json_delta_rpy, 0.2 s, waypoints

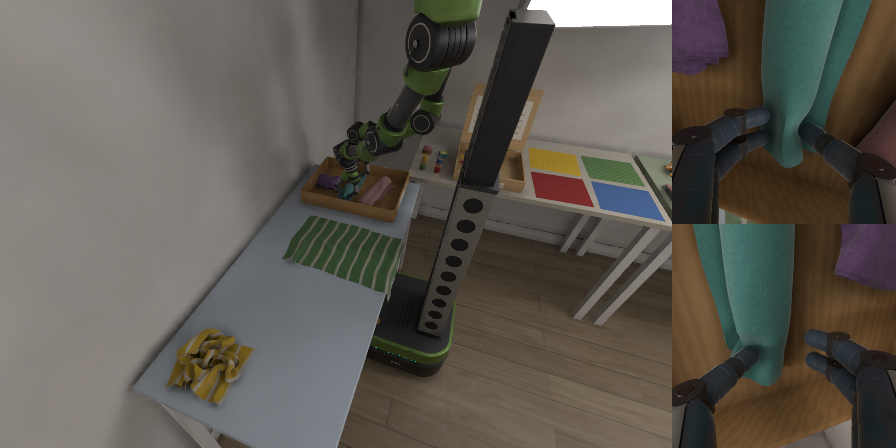R 427 -293 844, 28 0 -96, 96 0 28, 41, tips 0 -31 146, 12 27 147, -12 27 147. L 423 -105 840, 28 0 -96, -96 0 -28, 25, tips 0 21 144, 12 -21 145, -12 -21 145. Base. Camera 5 1090 1760, 27 -70 -66, -93 -36 0

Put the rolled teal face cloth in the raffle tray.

{"right": {"position": {"x": -5.4, "y": 0.3, "z": -6.3}, "rotation": {"roll": 0.0, "pitch": 2.2, "yaw": 0.0}, "grip": 0.43, "thumb": {"thumb_x": 0.0, "thumb_y": -14.3, "thumb_z": 1.5}, "index": {"index_x": 0.0, "index_y": -0.2, "index_z": 0.0}, "middle": {"middle_x": 0.0, "middle_y": 0.0, "middle_z": 0.1}}, "left": {"position": {"x": -1.3, "y": -0.4, "z": -0.5}, "rotation": {"roll": -0.1, "pitch": 1.8, "yaw": 0.0}, "thumb": {"thumb_x": 0.0, "thumb_y": 0.1, "thumb_z": 1.0}, "index": {"index_x": 0.0, "index_y": 1.3, "index_z": 0.9}, "middle": {"middle_x": 0.0, "middle_y": 0.9, "middle_z": 0.8}}, "base": {"forward": 0.0, "left": 0.1, "turn_left": 0.0}}
